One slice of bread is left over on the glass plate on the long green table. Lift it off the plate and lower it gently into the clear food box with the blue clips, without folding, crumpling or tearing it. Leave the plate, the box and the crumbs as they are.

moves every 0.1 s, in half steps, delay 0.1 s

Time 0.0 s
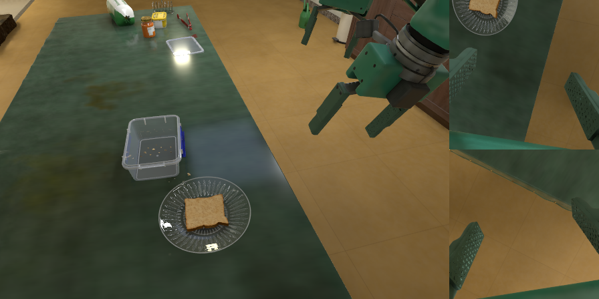C542 R559578428468589467420493559104e661569443 L546576344471594520595524522104e647562330

hold
B500499504
B501497513
B502494527
B504492540
B505489552
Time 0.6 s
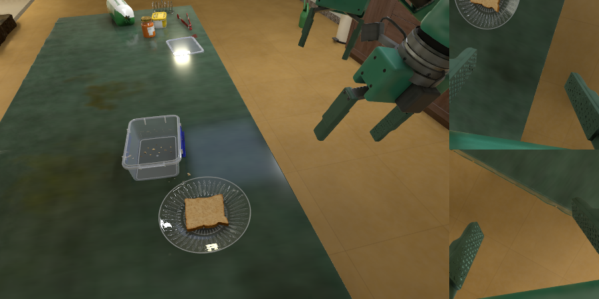C542 R556578424470589465416493554104e658569444 L547576339470594518593524527104e649562331

B506487561
B506486568
B506485572
B507484575
B507484574
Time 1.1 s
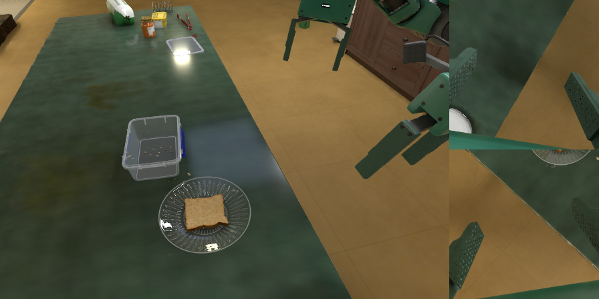C542 R545578406479589459406493532104e639569450 L557576321467594510584525549104e657562338

B507485571
B506486566
B505488557
B504490548
B503492537
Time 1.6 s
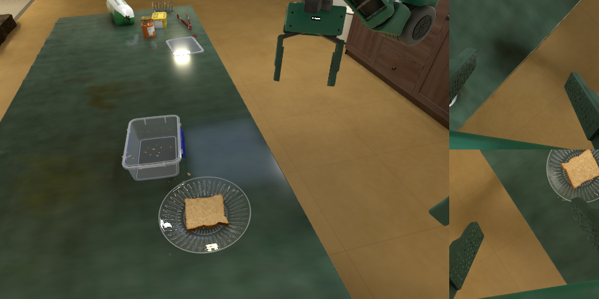C542 R538578385490589455401493508104e618569451 L570576306465594502569525568104e663562348

B502495524
hold
hold
hold
hold
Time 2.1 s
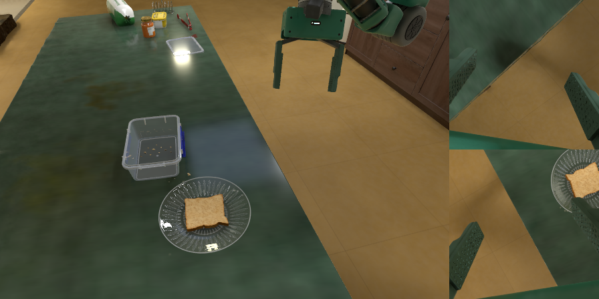C542 R537578380493589455400493502104e612569451 L574576303465594500565524572104e665562351

hold
R484510495502500501488
R465522490503500502476
R440536483508500506500
R423548478510498510463
R413558475513498513500
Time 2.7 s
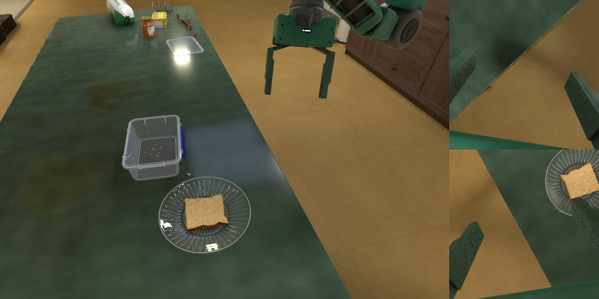C542 R531581378491590457400491502104e607571448 L574576303465594500565525572104e665562351

R407564472514498514460
R406564474516498515462
R405568475519498518460
R409570476519498518468
R412574476519498518465
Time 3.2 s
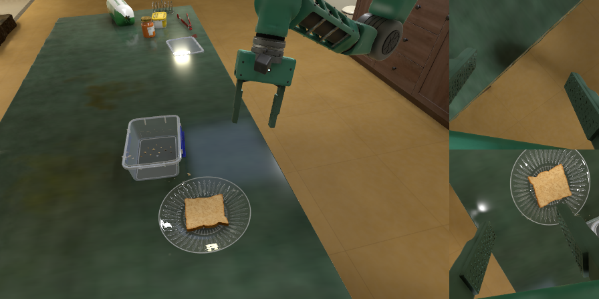C542 R508597372481593469402480498065e593574440 L574576303465594500565525572104e665562351

R415576476518498519500
R415580476519498521500
R418582478518498519500
R422582479518500516500
R426586480516500515500
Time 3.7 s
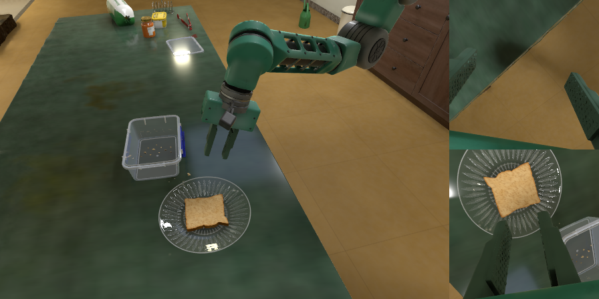C542 R487616366468593483406466491030e582576432 L574576303465594500565525572104e665562351

R429588480514498514500
R440588483510498510500
R450582486507498508500
R466566491503500505500
R478544495
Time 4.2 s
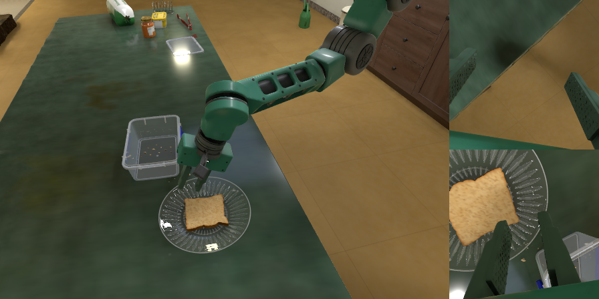C542 R471637362460591493410459486030e571576423 L574576303465594500565525572104e665562351

R491524498
R497510500
hold
hold
R481514495
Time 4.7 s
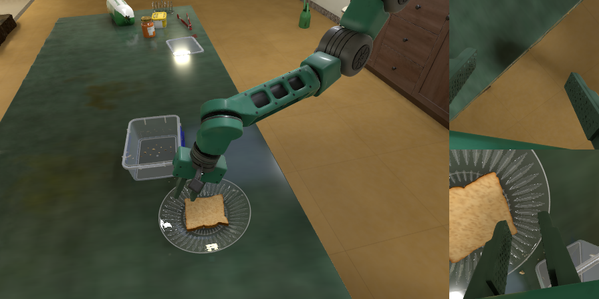C542 R468643361459591494410458486030e569575422 L574576303465594500565524572104e665562351

R463530489500498500500
R451550484499496502500
R454562484499496502500
R473562492500496500500
R490546497
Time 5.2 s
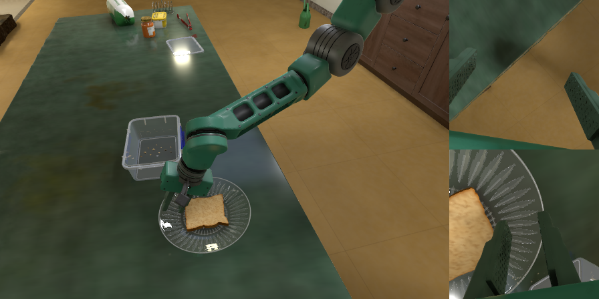C542 R459654358459591493411458485030e561573417 L574576303465594500565525572104e665562351

R504530501
R513518503
R523508503
R533502506
R553502511
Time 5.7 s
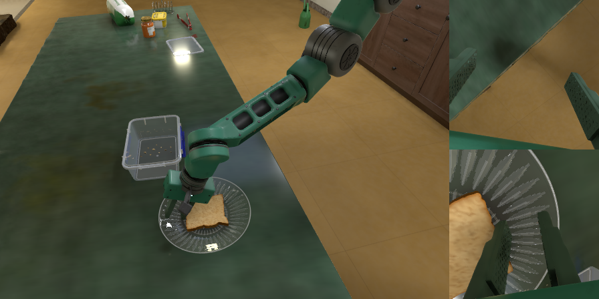C542 R461659358459591492411458484030e560572416 L574576303465594500565524572104e665562351

R564502512
R574502513
R571500513
R568500513
R561500513
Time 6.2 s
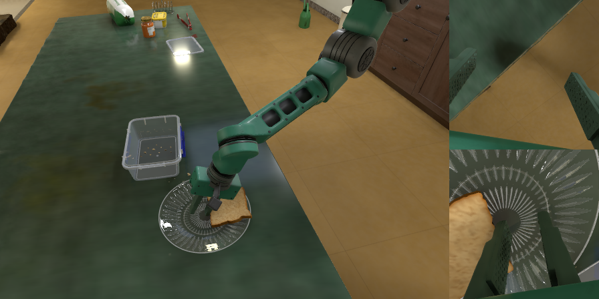C542 R478659361458591492411458484030e573578424 L574576303465594500565524572104e665562351

R549502508
R535498505
R516480502
R507458501500500503500
R518436504497500513500
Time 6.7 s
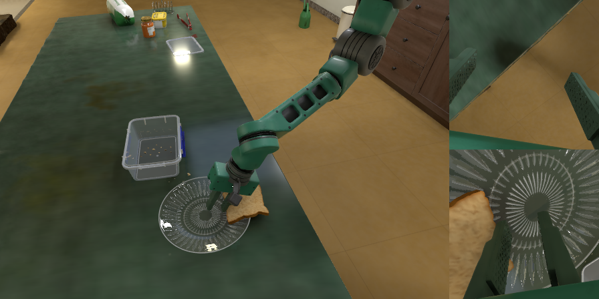C542 R487657363458591492411458484030e582580430 L574576303465594500565524572104e665562351

R538428507496500525500
R566448514495500532500
R580470515493500538500
R586488517492500539500
R587494515492500542500
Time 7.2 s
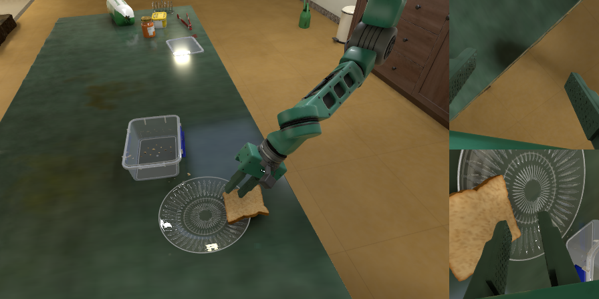C542 R500644365438578489423437486030e595580444 L574576303465594500565524572104e665562351

R590498515493500541500
R588506514493500538500
R561532510495500529500
R529558505497500520500
R498560499497500510500
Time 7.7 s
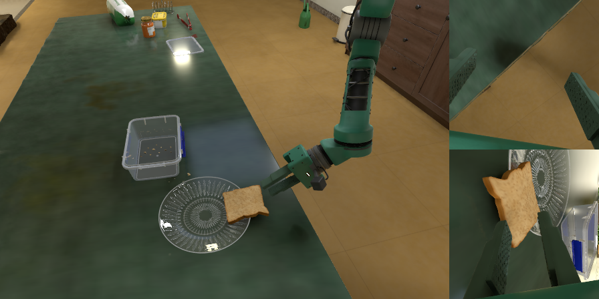C542 R519647369418556486445417490030e599577462 L574576304465594500565524572104e665562351

R488544496
R490524500
hold
hold
R500500500
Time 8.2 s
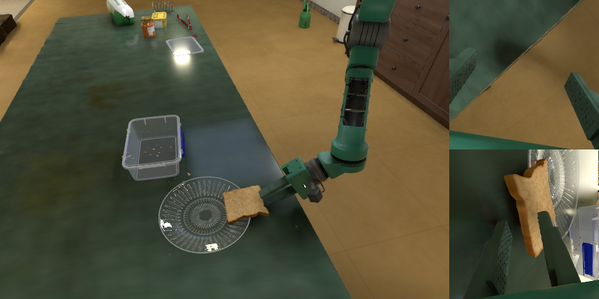C542 R517655369416553485448415491030e598579458 L574576303465594500565524572104e665562351

hold
R494502498500502500500
R482504496500506500500
R471506495500508500500
R465504495
R471504498500502500478
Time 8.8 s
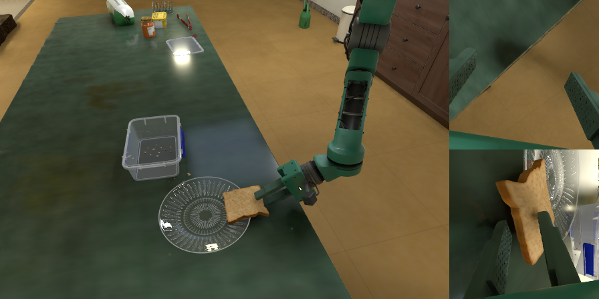C542 R514656368416553488448415493030e597580455 L574576303465594500565525572104e665562351

R480502499
R488500498
hold
hold
hold
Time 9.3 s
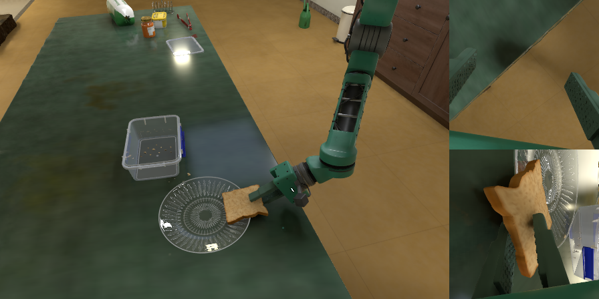C542 R510656368416553488447415493016e597580453 L574576303465594500565524572104e665562351

hold
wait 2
R500484500501500493500
R498466499501500486500
R491450498504500475500
R486448499505500468500
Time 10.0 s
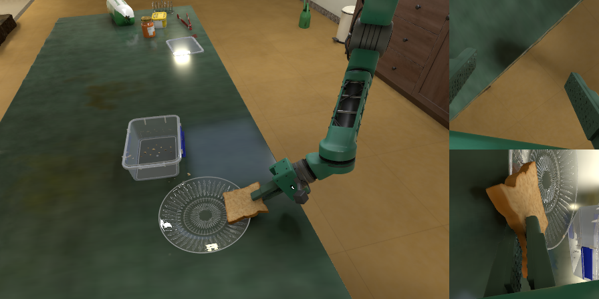C542 R510653368418557488444418493008e598580454 L574576303465594500565524572104e665562351

R480444497505500461500
R475446496507500459500
R472448493505498461500
R472452493505498465500
R474460497504500475500
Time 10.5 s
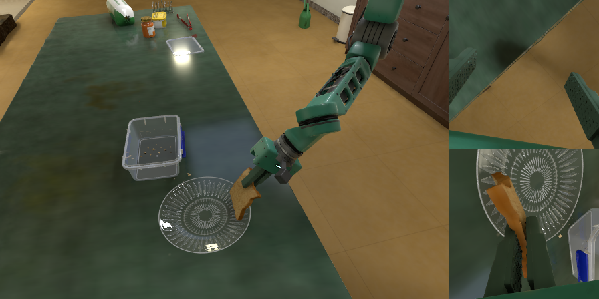C542 R505640367440579491421439489008e598579448 L574576303465594500565524572104e665562351

R478470498504500485500
R488484498503500492500
R496494499
hold
hold
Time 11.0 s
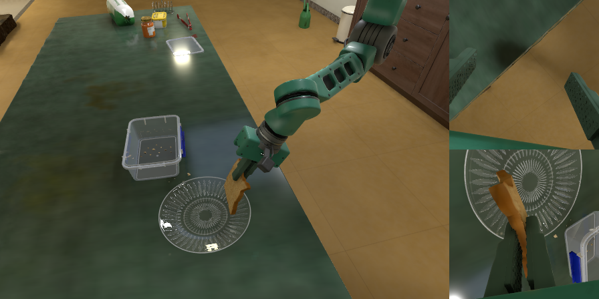C542 R500633366451587493414450488008e594578442 L574576303465594500565524572104e665562351

hold
hold
hold
hold
hold
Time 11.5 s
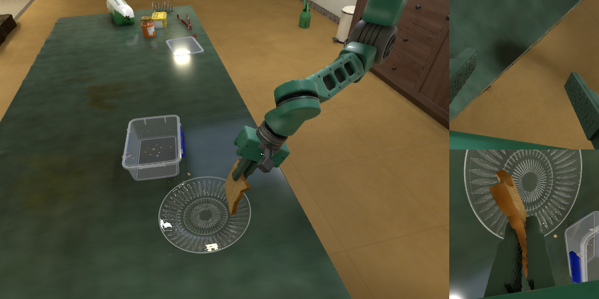C542 R500633366450587493414450488008e594578442 L574576303465594500565524572104e665562351

hold
hold
hold
R489488507
R476474514498500499500
